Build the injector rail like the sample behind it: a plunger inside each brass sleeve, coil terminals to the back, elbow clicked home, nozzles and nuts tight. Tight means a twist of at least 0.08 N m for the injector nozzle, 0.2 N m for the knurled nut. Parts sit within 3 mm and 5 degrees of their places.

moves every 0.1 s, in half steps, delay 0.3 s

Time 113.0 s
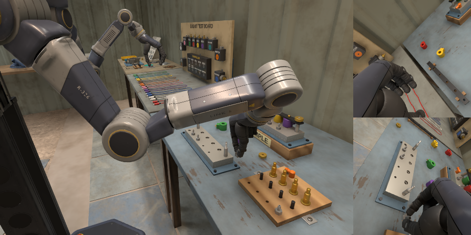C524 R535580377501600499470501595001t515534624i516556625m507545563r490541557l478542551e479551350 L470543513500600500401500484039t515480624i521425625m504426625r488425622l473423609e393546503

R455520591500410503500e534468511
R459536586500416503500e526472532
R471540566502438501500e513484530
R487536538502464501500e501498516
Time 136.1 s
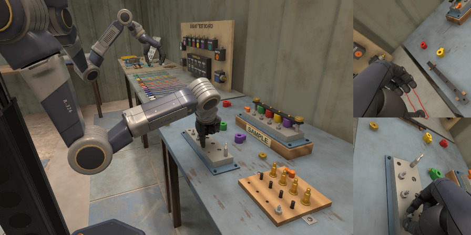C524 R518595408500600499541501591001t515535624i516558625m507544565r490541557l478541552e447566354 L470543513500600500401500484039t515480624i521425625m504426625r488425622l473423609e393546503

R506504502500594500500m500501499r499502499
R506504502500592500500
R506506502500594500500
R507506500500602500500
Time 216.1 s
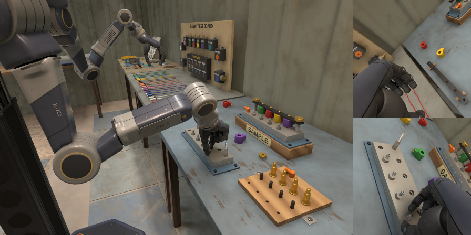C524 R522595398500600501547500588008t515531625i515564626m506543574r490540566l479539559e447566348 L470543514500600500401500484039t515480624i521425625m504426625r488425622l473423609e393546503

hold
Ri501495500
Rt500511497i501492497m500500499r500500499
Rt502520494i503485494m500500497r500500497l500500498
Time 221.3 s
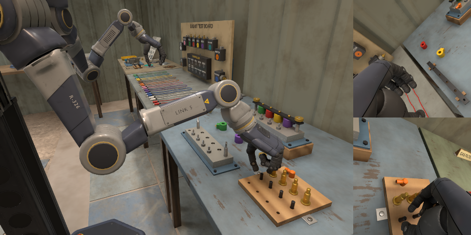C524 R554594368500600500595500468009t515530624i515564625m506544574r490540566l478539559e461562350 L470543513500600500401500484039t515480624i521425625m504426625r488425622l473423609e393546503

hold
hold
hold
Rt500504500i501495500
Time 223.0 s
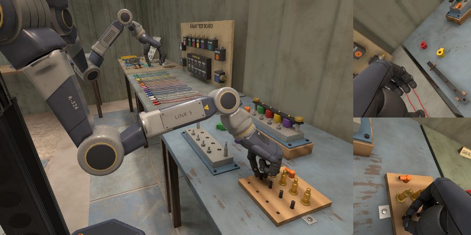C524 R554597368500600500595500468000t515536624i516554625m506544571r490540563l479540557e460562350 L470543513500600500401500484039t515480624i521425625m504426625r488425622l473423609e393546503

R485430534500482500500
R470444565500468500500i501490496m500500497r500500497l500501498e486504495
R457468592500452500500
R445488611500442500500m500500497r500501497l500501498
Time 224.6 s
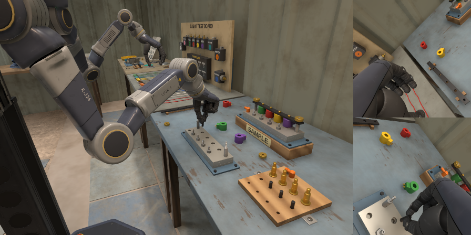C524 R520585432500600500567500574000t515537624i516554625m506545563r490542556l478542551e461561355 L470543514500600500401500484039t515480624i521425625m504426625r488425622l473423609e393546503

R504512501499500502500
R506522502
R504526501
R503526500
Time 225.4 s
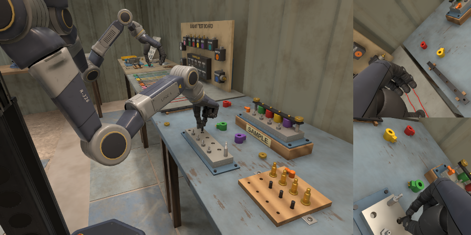C524 R520590432500600500567500574000t515536624i516554625m506545563r490543556l478542551e460562355 L470543514500600500401500484039t515480624i521425625m504426625r488425622l473423609e393546503

R503514500
R503514500
hold
hold
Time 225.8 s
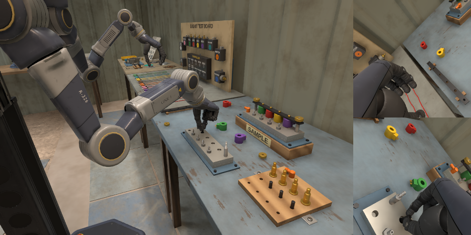C524 R520593432500600500567500574000t516536624i516554625m506545563r490543556l478542551e459562355 L470543514500600500401500484039t515480624i521425625m504426625r488425622l473423609e393546503

hold
R503508500
R503512500
R504512501
hold
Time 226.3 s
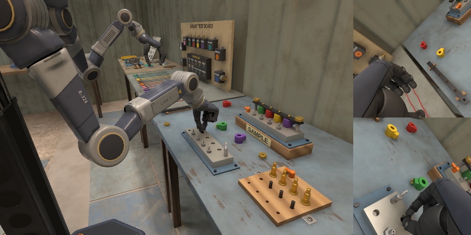C524 R520593432500600500567500574000t516536624i516554625m506545563r490543556l478542551e459562355 L470543514500600500401500484039t515480624i521425625m504426625r488425622l473423609e393546503

hold
hold
Rt501505499i501495499
Rt499500500i500499500
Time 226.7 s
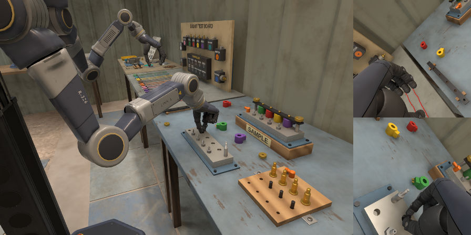C524 R520595432500600500567500574000t516536624i516554625m506545563r490543556l478542551e459562355 L470543514500600500401500484039t515480624i521425625m504426625r488425622l473423609e393546503

Rt500498500i500501500
Rt500497500i499502500
Rt501497500i500504500
Rt500495500i499508500m500500502r500499502l500499501
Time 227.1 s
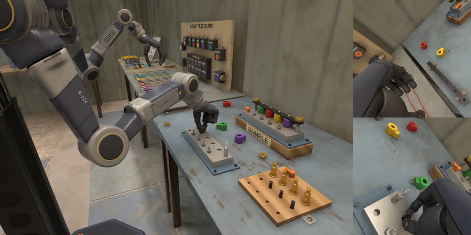C524 R520595432500600500567500574000t515535624i516555626m506545563r490543556l478542551e459562355 L470543514500600500401500484039t515480624i521425625m504426625r488425622l473423609e393546503

Rt500497500m500500504r500498506l501498505
Rm500499504r500499505l500499503
Rm500499507r500499503l501498505
Rr500500502l500499504
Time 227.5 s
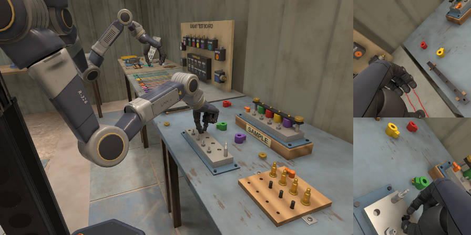C524 R520595432500600500567500574008t516530624i516562626m507545565r490541558l478541553e459562355 L470543514500600500401500484039t515480624i521425625m504426625r488425622l473423609e393546503

R503496500m500501504r500500502
R503482500t499500500m500500502r500500502
R510460487500506500500m500500502r500500502l501500502e497502490
R519436467500516500500r500500502
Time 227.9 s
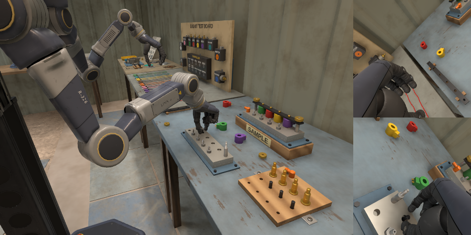C524 R520594432500600500567500574009t516530624i515564626m507544572r490541562l478539558e459562355 L470543514500600500401500484039t515480624i521425625m504426625r488425622l473423609e393546503

R536434437500528500500m500500502r500500502
R552452406499542502500r500500502
R563474385499552502500
R567492376500556500500
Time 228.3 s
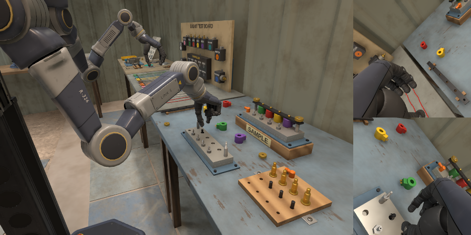C524 R524582425500600500576500566009t515530624i515564626m507544573r490541564l479539560e461562354 L470543514500600500401500484039t515480624i521425625m504426625r488425622l473423609e393546503

R568502374500558500500
R568506374497558500500
R568510374497558500500
R569518372498558499500
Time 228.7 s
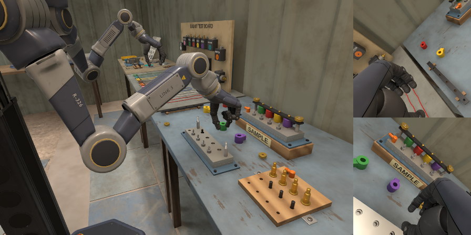C524 R537578398500600501596500529009t515530624i515564626m507544574r490541566l479539560e459562351 L470543513500600500401500484039t515480624i521425625m504426625r488425622l473423609e393546503

R565536382500554500500e497500483
R557558396500546500500
R545562422498536499500
R529550454498522499500
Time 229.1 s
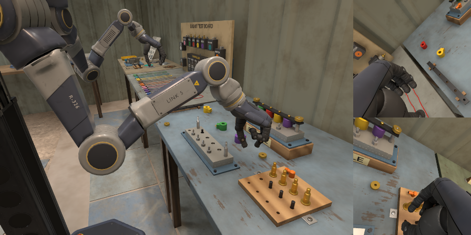C524 R551581371500600500599501487009t515530624i515564626m507544574r490541566l479539560e462561348 L470543514500600500401500484039t515480624i521425625m504426625r488425622l473423609e393546503

R514532481
R506516495500502500500
hold
hold
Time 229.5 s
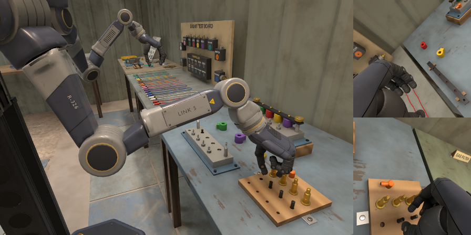C524 R557591359500600500595500469009t515530624i515564626m507544574r490541566l479539560e462561347 L470543513500600500401500484039t515480624i521425625m504426625r488425622l473423609e393546503

R504512501
R503522500
R503528500
R503528500
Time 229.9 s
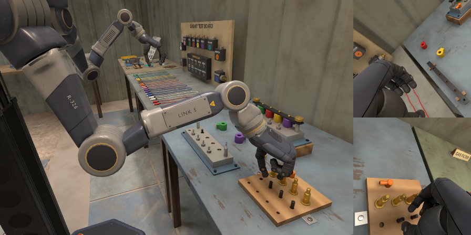C524 R557592359500600500595500469009t515530624i515564626m507544574r490541566l479539560e462561347 L470543513500600500401500484039t515480624i521425625m504426625r488425622l473423609e393546503

R504522501
R504518501
hold
hold
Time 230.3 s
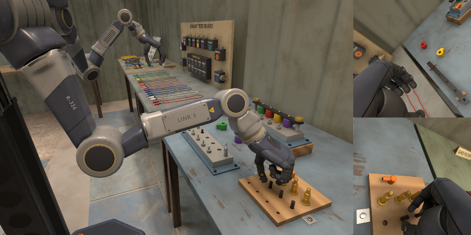C524 R557596359500600500595500469009t515530624i515564626m507544574r490541566l479539560e461561348 L470543513500600500401500484039t515480624i521425625m504426625r488425622l473423609e393546503

hold
Rt500504500i500494500
hold
Rt500504500i501494500
Rt500504500i501494500
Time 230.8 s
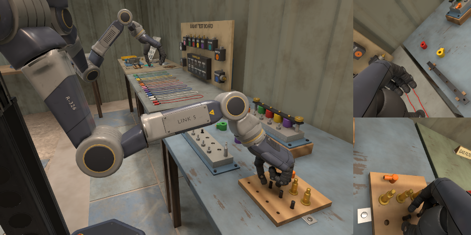C524 R557597359500600500595500469008t515531624i515563626m507544574r490541566l479539560e461562348 L470543513500600500401500484039t515480624i521425625m504426625r488425622l473423609e393546503

Ri501494500
Rt500504500i501494499
Rt500501500i500496499
Rt501506498i501493497m500500498r500500499l500500498
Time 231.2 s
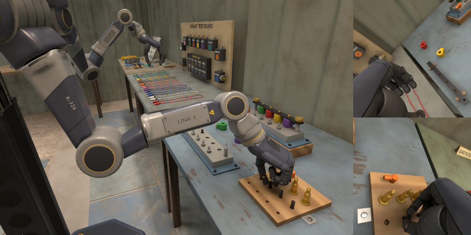C524 R557597359500600500595500469000t515535624i516556626m507544574r490541566l479539560e461562348 L470543513500600500401500484039t515480624i521425625m504426625r488425622l473423609e393546503

Rt501511496i501490496m500500497r500500497l500500497
Rt501512496i502489496
R503498500t501512496i502488496m500500497r500500497l501500497
R503486500m500500497r500500497
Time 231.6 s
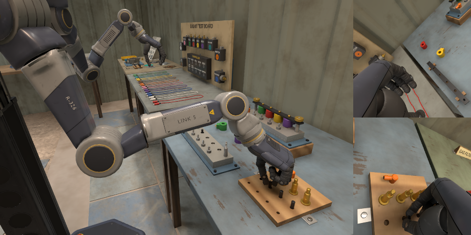C524 R557597359500600500595500469000t515535624i516554626m507544573r490541565l479539558e461562348 L470543513500600500401500484039t515480624i521425625m504426625r488425622l473423609e393546503

R502462504t502511497m500500497l501501498
R499434512500498500500m500500497r500500497l500500498
R488426533500496500500
R472436561499492502500m500500497r500501497l500500498
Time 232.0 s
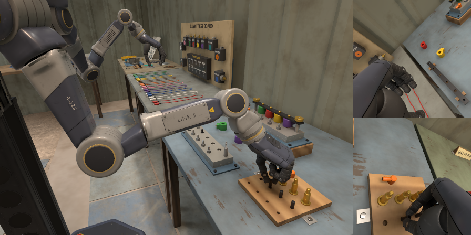C524 R557592360500600500595500469000t514536624i516554626m507544569r490540561l479539555e462561348 L470543513500600500401500484039t515480624i521425625m504426625r488425622l473423609e393546503

R457456588499488502500
R446480607500484500500m500500497r500501498l500501498
R440498618500482500500
R438504621500482503500m500501498r499501498e480508513
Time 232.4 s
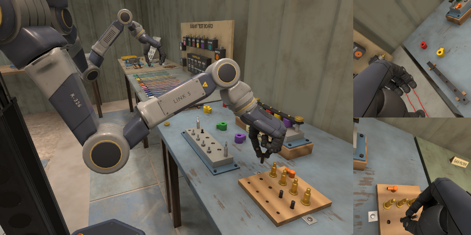C524 R551578372500600500597500474000t514536624i516554626m507544566r490541558l479540553e463561350 L470543513500600500401500484039t515480624i521425625m504426625r488425622l473423609e393546503

R439504619500482503500
R442506619502482501500t503511496m500501498l500501499
R445516611502484501500
R451532596500486500500
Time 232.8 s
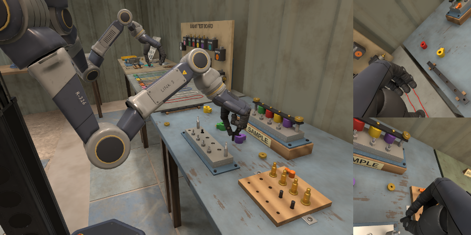C524 R536577398500600499599500488000t514536624i516554626m507545564r490542556l478540552e461561354 L470543514500600500401500484039t515480624i521425625m504426625r488425622l473423609e393546503

R465538571500490500500
R482536541502494501500
R493526520502496501500
R500514507
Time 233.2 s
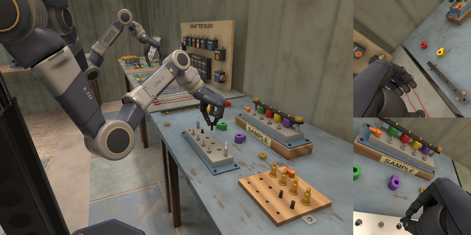C524 R525582419500600499600500498000t515536624i516554626m507545562r490542556l478541551e461561360 L470543514500600500401500484039t515480624i521425625m504426625r488425622l473423609e393546503

hold
hold
R506512499
R507520498
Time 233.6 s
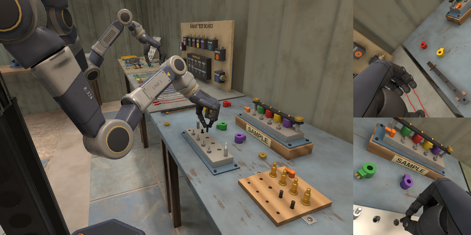C524 R524585421500600500600500499000t515536624i516554626m507545562r490542556l478541551e460561360 L470543513500600500401500484039t515480624i521425625m504426625r488425622l473423609e394546503

R506524499
R503526500
R503524500
R504520501
R504516501
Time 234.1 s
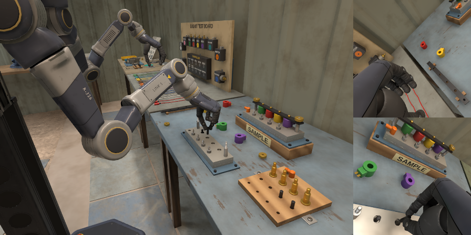C524 R524588421500600500600500499000t515536624i516554626m507545562r490542556l478541551e459562359 L470543514500600500401500484039t515480624i521425625m504426625r488425622l473423609e393546503

R503514500
R503514500
R503514500
hold
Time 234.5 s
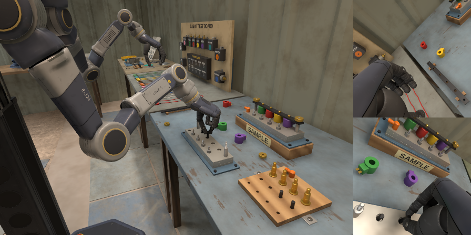C524 R524592421500600500600500499000t515536624i516554626m507545562r490542556l478541551e458562359 L470543514500600500401500484039t515480624i521425625m504426625r488425622l473423609e394546503

hold
R504504501
hold
hold
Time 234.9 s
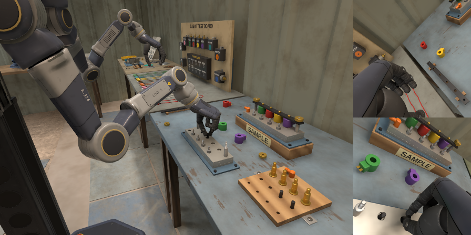C524 R524593421500600500600500499000t515536624i516554626m507545562r490542556l478541551e458563359 L470543514500600500401500484039t515480624i521425625m504426625r488425622l473423609e393546503

R503508500
R503512500
hold
R504506501
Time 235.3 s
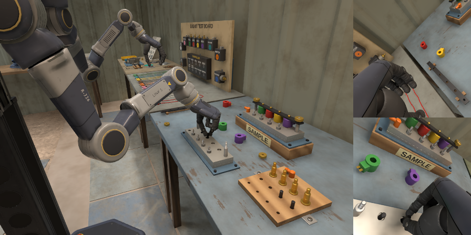C524 R524593421500600500600500499000t515536624i516554626m507545562r490542556l478541551e458563359 L470543514500600500401500484039t515480624i521425625m504426625r488425622l473423609e393546503

hold
hold
Rt502508498i502492497r500501500
Rt500503499i500497499
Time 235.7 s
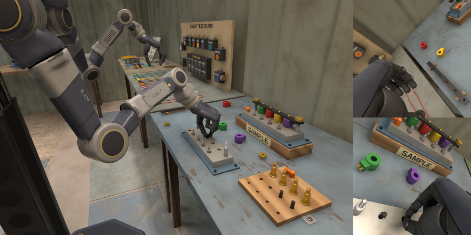C524 R524594421500600500600500499000t515536624i516554626m507545562r490542556l478541551e458563359 L470543514500600500401500484039t515480624i521425625m504426625r488425622l473423609e393546503

Rt500499500i500501500r500499500
Rt500498500i499502500r500499500
Rt500497500i499503500
Rt500496500i499504500
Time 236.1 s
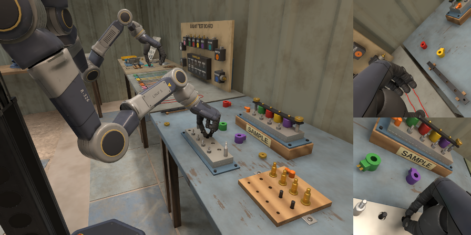C524 R524594421500600500600500499000t515535624i516554626m507545562r490543556l478541551e458563359 L470543514500600500401500484039t515480624i521425625m504426625r488425622l473423609e394546503

Rt500494500i499509500m500499505r500500503l500500503
Rt500497500i499507499m500499504r500499503l500499503
Rm500499508r500499507l501498506
Rm500500504
